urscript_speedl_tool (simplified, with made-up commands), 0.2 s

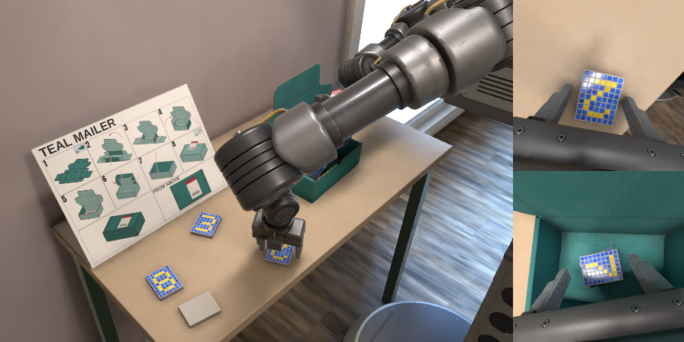R 168 795 1080, -43 88 20, 43 1 90, 89. L 59 857 777, 7 96 25, 96 0 -28, 77. Camera 875, 0 62 78, 100 0 0

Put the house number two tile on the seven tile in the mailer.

right: speedl(in_tool([0.024, 0.084, -0.142, 0.52, 0.01, -0.25]), a=5)
right: rq_move(48)
left: speedl(in_tool([-0.002, 0.000, 0.006, 0.00, 0.00, 0.00]), a=5)
left: rq_move(77)
